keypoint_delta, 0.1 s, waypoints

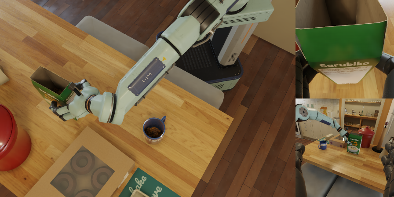R -66 591 1002, -18 11 -98, -98 -1 18, 152, tips 0 -92 177, 15 90 178, -15 90 178. L -270 857 399, -68 61 40, 51 0 86, 63, tips 0 44 176, 15 -41 178, -15 -41 178. Camera 985, 3 91 42, 100 -3 0

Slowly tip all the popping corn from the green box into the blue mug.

R500500500 L500505500493499488508500514t500469491i500525494m500525494
